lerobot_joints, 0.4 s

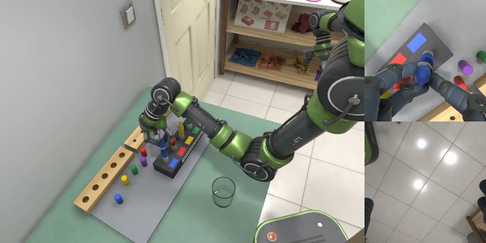R joints -3 55 20 2 -115 3, 660 -186 82, 0 0 -100, 100 0 0, 126, tips 0 -75 146, 12 74 147, -12 74 147. L joints 46 13 105 -24 -92 -146, 376 590 158, -6 -9 -99, 3 99 -10, 2, tips 0 10 144, 12 -17 147, -12 -2 144. Torso joints 675. Base. Camera -204 572 935, 64 -8 -76, -20 -98 -8
{"right_j1.pos": -3.0, "right_j2.pos": 54.9, "right_j3.pos": 20.1, "right_j4.pos": 2.1, "right_j5.pos": -114.9, "right_j6.pos": 3.2, "right_grip.pos": 100, "right_thumb_x.pos": 0.0, "right_thumb_y.pos": -74.8, "right_thumb_z.pos": 145.6, "right_index_x.pos": 11.5, "right_index_y.pos": 73.6, "right_index_z.pos": 146.7, "right_middle_x.pos": -11.5, "right_middle_y.pos": 73.6, "right_middle_z.pos": 146.7, "left_j1.pos": 46.4, "left_j2.pos": 12.9, "left_j3.pos": 105.4, "left_j4.pos": -24.1, "left_j5.pos": -92.4, "left_j6.pos": -146.2, "left_grip.pos": 2, "left_thumb_x.pos": 0.0, "left_thumb_y.pos": 10.2, "left_thumb_z.pos": 144.4, "left_index_x.pos": 11.5, "left_index_y.pos": -16.7, "left_index_z.pos": 146.7, "left_middle_x.pos": -11.5, "left_middle_y.pos": -1.9, "left_middle_z.pos": 144.0, "t1.pos": 674.5, "forward.pos": 0.0, "left.pos": 0.0, "turn_left.pos": 0.0}

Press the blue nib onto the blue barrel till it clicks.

{"right_j1.pos": -3.0, "right_j2.pos": 54.9, "right_j3.pos": 20.1, "right_j4.pos": 2.1, "right_j5.pos": -114.9, "right_j6.pos": 3.2, "right_grip.pos": 100, "right_thumb_x.pos": 0.0, "right_thumb_y.pos": -74.8, "right_thumb_z.pos": 145.6, "right_index_x.pos": 11.5, "right_index_y.pos": 73.6, "right_index_z.pos": 146.8, "right_middle_x.pos": -11.5, "right_middle_y.pos": 73.6, "right_middle_z.pos": 146.8, "left_j1.pos": 45.8, "left_j2.pos": 11.9, "left_j3.pos": 104.5, "left_j4.pos": -25.3, "left_j5.pos": -89.9, "left_j6.pos": -145.1, "left_grip.pos": 0, "left_thumb_x.pos": 0.0, "left_thumb_y.pos": 4.8, "left_thumb_z.pos": 141.9, "left_index_x.pos": 11.5, "left_index_y.pos": -7.3, "left_index_z.pos": 143.6, "left_middle_x.pos": -11.5, "left_middle_y.pos": -1.4, "left_middle_z.pos": 143.3, "t1.pos": 674.5, "forward.pos": 0.0, "left.pos": 0.0, "turn_left.pos": 0.0}
